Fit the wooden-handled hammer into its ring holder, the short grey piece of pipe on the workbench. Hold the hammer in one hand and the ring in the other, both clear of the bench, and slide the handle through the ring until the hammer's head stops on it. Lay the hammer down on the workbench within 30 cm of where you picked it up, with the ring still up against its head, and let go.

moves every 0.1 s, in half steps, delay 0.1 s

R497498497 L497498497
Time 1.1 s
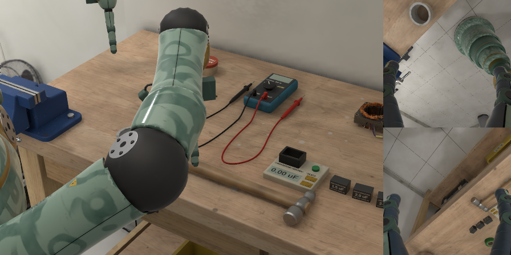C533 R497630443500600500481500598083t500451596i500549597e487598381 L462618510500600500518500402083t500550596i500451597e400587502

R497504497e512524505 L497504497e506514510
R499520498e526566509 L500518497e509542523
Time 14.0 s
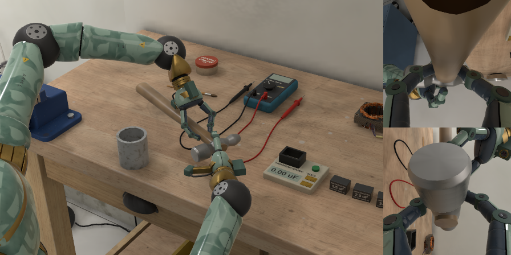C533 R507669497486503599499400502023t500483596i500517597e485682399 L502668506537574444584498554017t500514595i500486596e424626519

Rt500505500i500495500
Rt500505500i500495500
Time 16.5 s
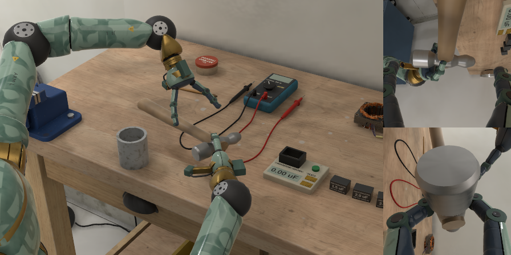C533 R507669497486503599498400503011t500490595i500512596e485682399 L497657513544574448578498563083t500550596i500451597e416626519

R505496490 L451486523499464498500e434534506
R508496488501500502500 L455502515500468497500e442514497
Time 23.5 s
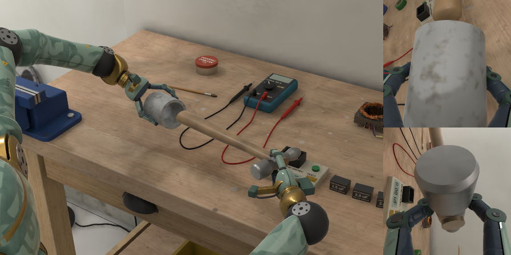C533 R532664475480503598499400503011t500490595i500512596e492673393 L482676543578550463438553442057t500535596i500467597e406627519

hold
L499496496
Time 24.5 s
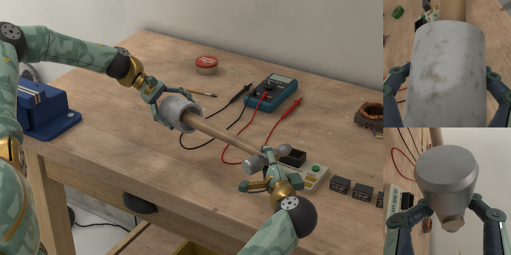C533 R527665482480503598499400503011t500490595i500512596e490675396 L493673530576552461436550441057t500535596i500467597e410623518

R472502529 L550482429497500505500
R474502528 L550482426495502504500
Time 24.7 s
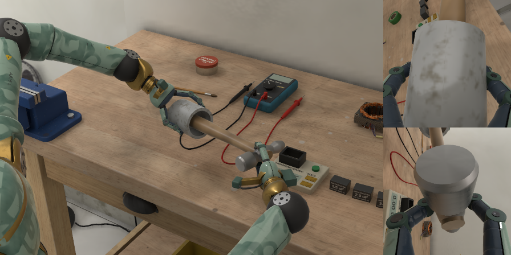C533 R525665484480503598499400503011t500490595i500512596e490675397 L497671524575553461435549441057t500535596i500467597e411622517

R474502528 L548484427495502504500
R472502526 L547484431
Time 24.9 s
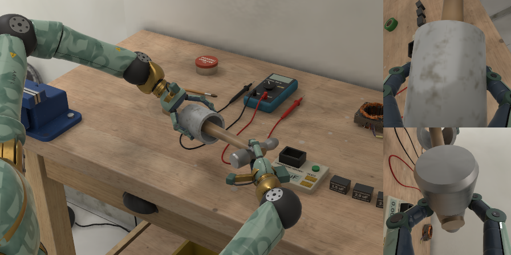C533 R523666488480503598499400503011t500490595i500512596e489676399 L503670517574553459434546441057t500535596i500467597e415620517

R475502524 L542486438498500504500
R477500519 L534488447
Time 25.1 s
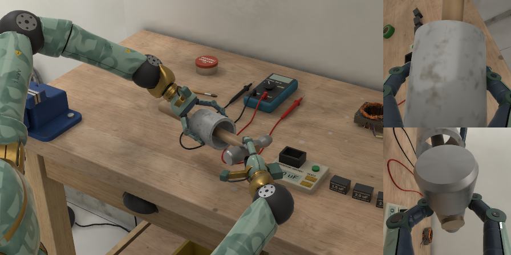C533 R520667491480503598499400503011t500490595i500512596e487676401 L508669510573554459434545440057t500535596i500467597e419618516

R485500513 L524490461498500501500
R488498508 L515492474
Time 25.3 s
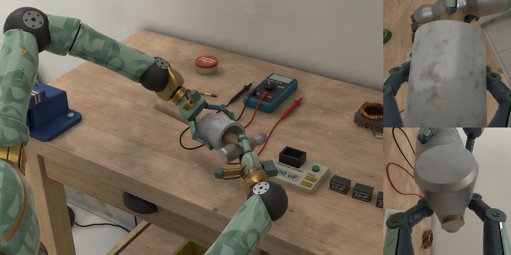C533 R519667494480503598499400503011t500490595i500512596e486676403 L512668504573554458433544440057t500535596i500467597e424615514

R491496502e501490504 L507494484
Re504490502
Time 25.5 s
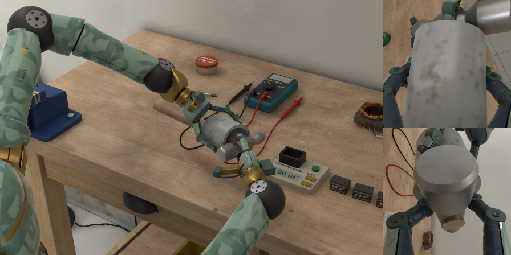C533 R518667494480503598500400503011t500490595i500512596e486676404 L513667503573554458433543440057t500535596i500467597e425615514

R497496497 L499496496
hold
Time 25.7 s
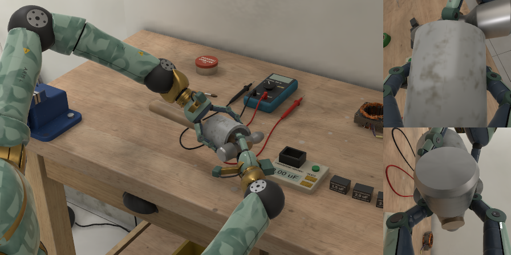C533 R518668494480503598500400503011t500490595i500511596e487675403 L513667502573554458433543440057t500535596i500467597e425615513

hold
hold
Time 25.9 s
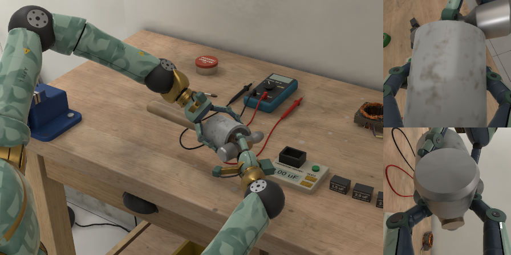C533 R518668495480503598499400503011t500490595i500512596e486675403 L513667502573554458433543440057t500535596i500467597e425615513

R496496495
R496498495500500500500t500521489i500468475
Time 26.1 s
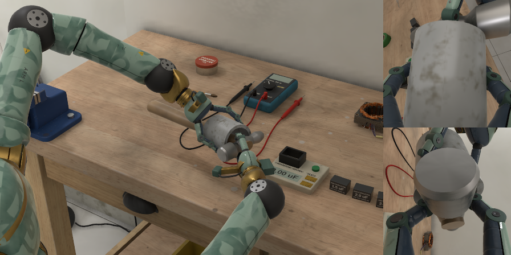C533 R518667494480503598499400503011t500490595i500512596e486675403 L513667502573554458433543440057t500535596i500467597e425615513

Rt500507497i500488495 L497496497
R496498495t500499500i500501500 L497494497
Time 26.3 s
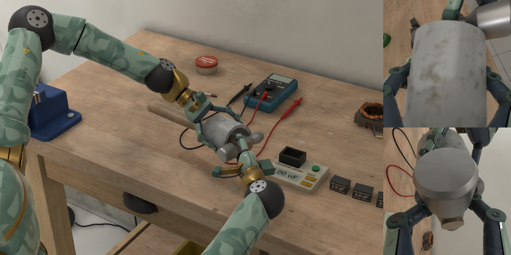C533 R518668494480503598499400503011t500489596i500511596e486675403 L513667502573554458433544440057t500535596i500467597e425615513

R496498495t500498500i500503500 L497492497
Rt500497499i500506500 L496492498
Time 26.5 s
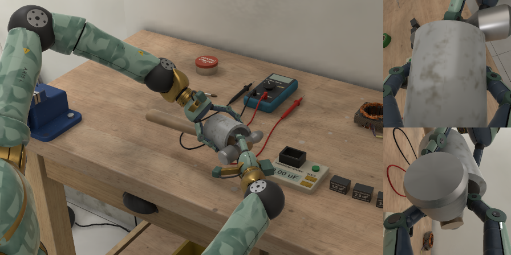C533 R518668494480503598499400503017t500486596i500514597e486676403 L513667502573554458433543440057t500535596i500467597e425615513

R499500496t500483500i500519500 L496488498
R499500493t500473499i500525499 L496486498
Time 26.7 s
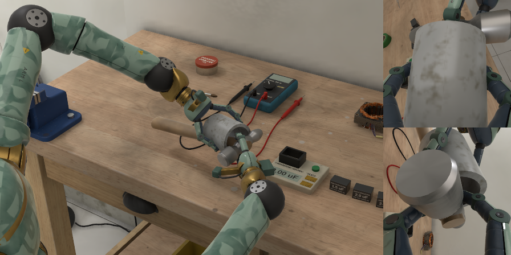C533 R518668494480503598499400503021t500484596i500516596e487676403 L513666502573554458433544440057t500535596i500467597e425614513

R501500489t500471498i500518500 L497486500e503502500
R504502486t500471497i500513500 L497486500e501502502
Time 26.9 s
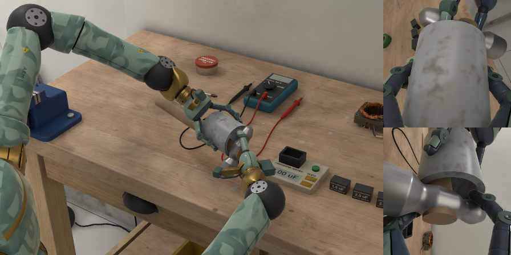C533 R518668494480503598499400503056t500465596i500532597e487676403 L513665502573555458433544440057t500536596i500468597e425614513

R507498484t500488498 L497488497e503502500
R510496481t500504502i500501500
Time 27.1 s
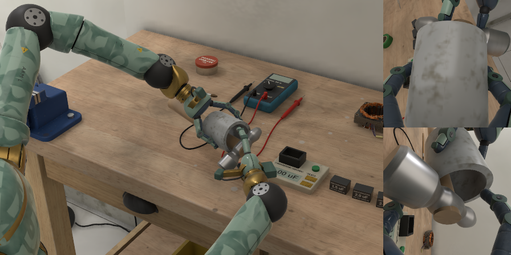C533 R519668492480503598499400503073t500453594i500537597e487676402 L513665502573554458433544440057t500536596i500468597e424614513

R515492477t500510503
R512490477
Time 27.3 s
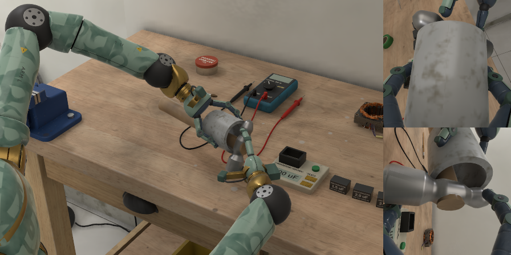C533 R521668490480503598499400503067t500459596i500537597e488676401 L513664502573554458433544440057t500536596i500468597e424614513

R502494477t500505501
R492498475t500502500 L496498498
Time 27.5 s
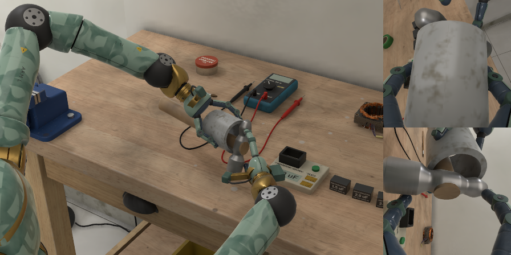C533 R522667489480503598500400503064t500462596i500537597e488675400 L513664502573554458433544440057t500536596i500468597e424614513

R490498464 L495510497498496501500
R491498452 L495524494500492503500
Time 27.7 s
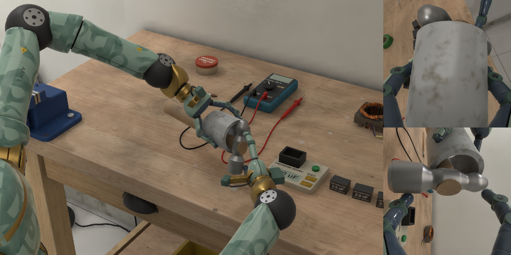C533 R521667486480503598499400503062t500463597i500537597e488677398 L513665502573554458433543440057t500536596i500468597e424614513

R495496451 L498544494501488504500
R501496457 L500560494502484506500
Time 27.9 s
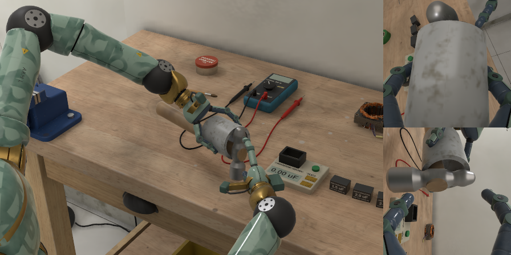C533 R521667481480503598500400503062t500464596i500537597e489680393 L513669502573555461435543437057t500536596i500468597e424615513

R502498475 L503564495504484505500
L505560496503486503500
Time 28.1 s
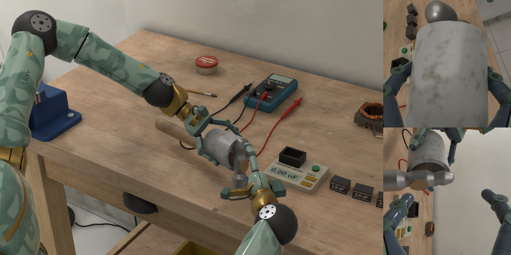C533 R521667477480503598500400503062t500464596i500537597e489682388 L514678502575558467438542433057t500536596i500468597e427619515

R496498495 L507552502503492503500
L511542507505496503500
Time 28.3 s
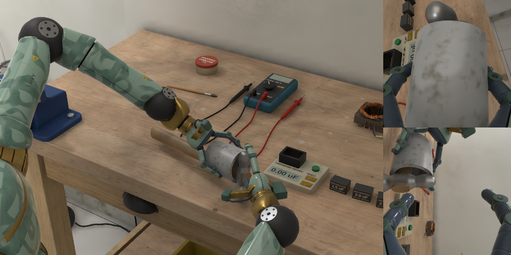C533 R521667477480503598500400503062t500464596i500537597e489682388 L514683502575558470440541431057t500536596i500468597e428622516

L515532508507498505500
L515528508506500508500
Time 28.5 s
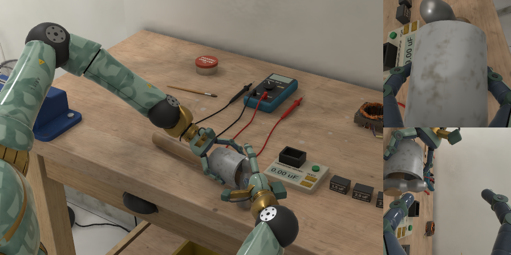C533 R521667477480503598499400503062t500464596i500537597e489682388 L516688503575561472440542432057t500536596i500468597e432625517

L512524505506500508500
L510518502505500506500
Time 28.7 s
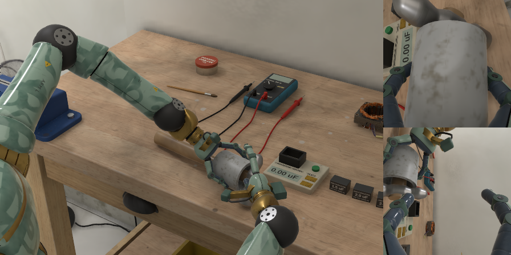C533 R521667477480503598500400503062t500464596i500537597e489682388 L518690504573563473439542433057t500536596i500468597e434626516

L504512499504502505500
L502504496
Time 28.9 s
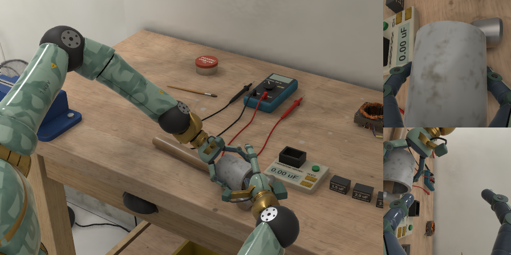C533 R521667477480503598500400503062t500464596i500537597e489682388 L519693504572565474438542433057t500536596i500468597e437626516

L499498498503500500500
L499498498
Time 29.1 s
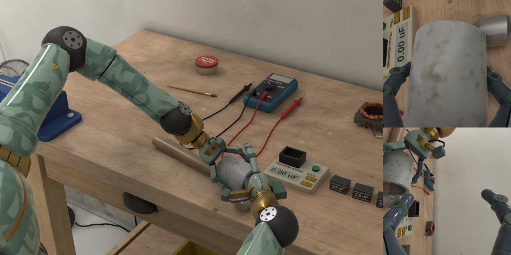C533 R521667477480503598499400503062t500464596i500537597e489682388 L519693504571565475438542434057t500536596i500467597e438626515

hold
hold
Lt500471495i500540485
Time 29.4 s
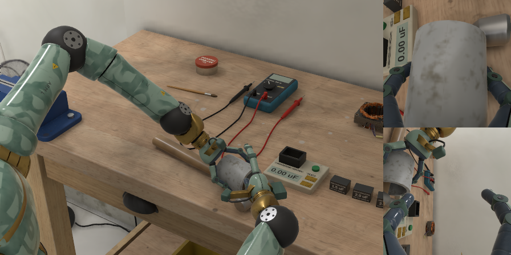C533 R521667477480503598500400503062t500464596i500537597e489682388 L519693504571566475438542434058t500536596i500467597e438626515

Lt500491500i500513499
Lt500501500i500499500
Lt500503500i500497500
Lt500506500i500495501
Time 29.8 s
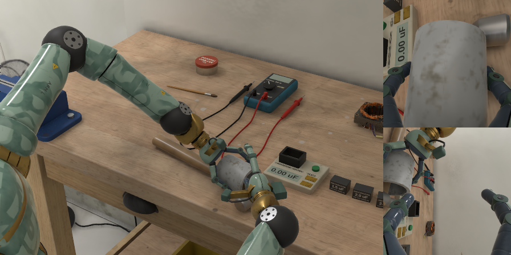C533 R521667477480503598500400503062t500464596i500537597e489682388 L520693504571566475438542434063t500538596i500465597e438626515

Lt500511500i500485500
Lt500510500i500489500
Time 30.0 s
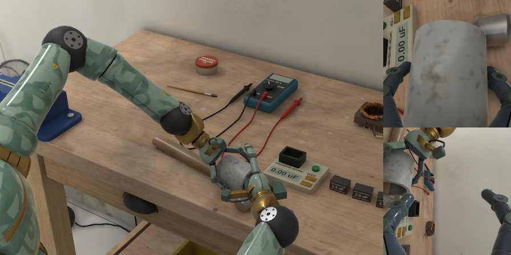C533 R521667477480503598500400503062t500464596i500537597e489682388 L520693504571566475438542434074t500544596i500459598e438626515

L497496497t500505500
L493488498
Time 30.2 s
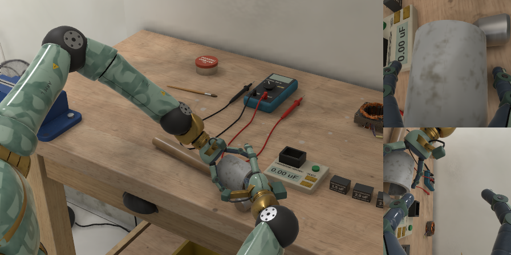C533 R521667477480503598500400503062t500464596i500537597e489682388 L520693504571566475438542434083t500549596i500453597e438626515

L487478500
L479460503t500499501
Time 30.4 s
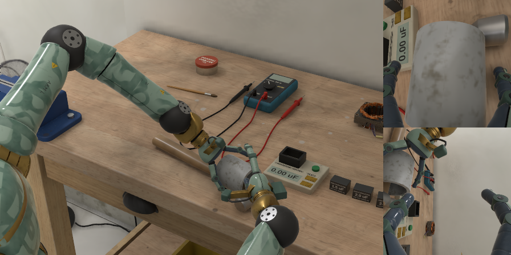C533 R521667477480503598500400503062t500464596i500537597e489682388 L518691505571566475438542434083t500549596i500452597e437624515

L473446505
L467432507t500499500
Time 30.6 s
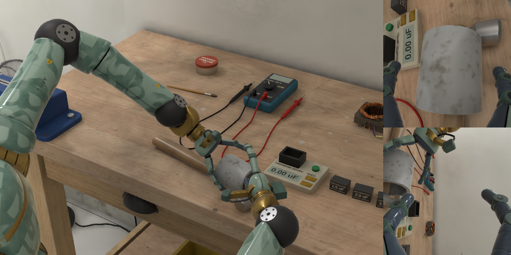C533 R521667477480503598500400503062t500464596i500537597e489682388 L516688505571566475438543434083t500548596i500452597e436622515

L462428508
L468440506
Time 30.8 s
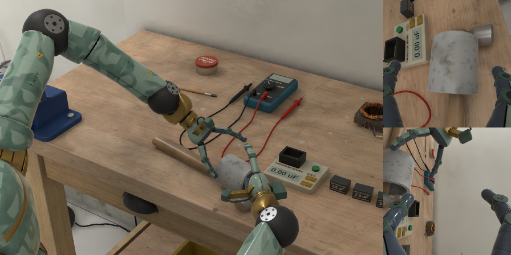C533 R521667477480503598500400503062t500464596i500537597e489682388 L513680506571566475438543434083t500548597i500452597e432617513

L480458504
L490478501
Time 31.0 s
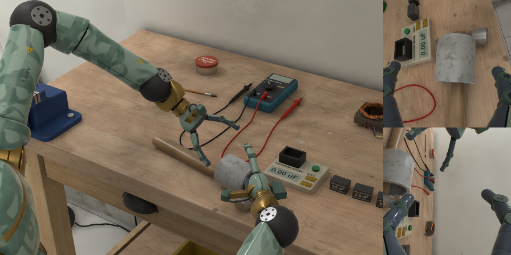C533 R521667477480503598500400503062t500464596i500537597e489682388 L510675507571566475438543434083t500548596i500452597e428611511

hold
hold
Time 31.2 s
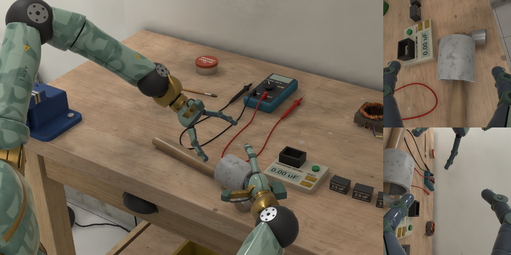C533 R521667477480503598500400503062t500464596i500537597e489682388 L510673507571566475438542434083t500548596i500452597e426609510

hold
hold
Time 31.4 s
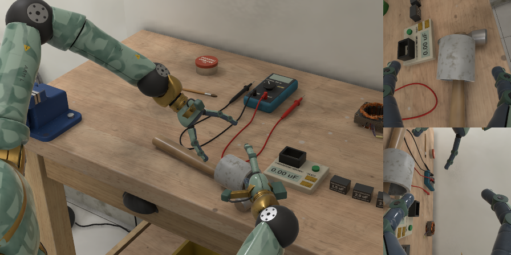C533 R521667477480503598500400503062t500464596i500537597e489682388 L510673507571566475438542434083t500548596i500452597e426609510

hold
hold
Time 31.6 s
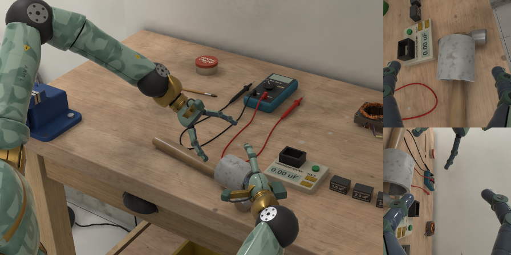C533 R521667477480503598500400503062t500464596i500537597e489682388 L510673507571566475438542434083t500548596i500452597e426609510

hold
hold
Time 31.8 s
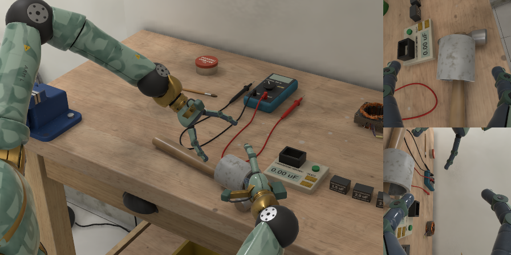C533 R521667477480503598500400503062t500464596i500537597e489682388 L510673507571566475438542434083t500548596i500452597e426610510

hold
hold
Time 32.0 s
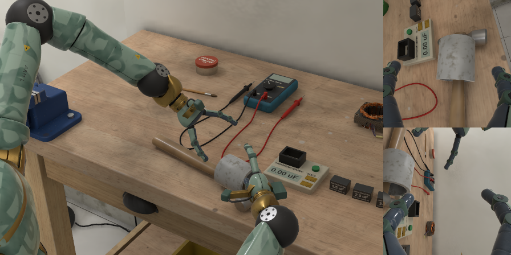C533 R521667477480503598500400503062t500464596i500537597e489682388 L510673507571566475438542434083t500548596i500452597e426610510

done
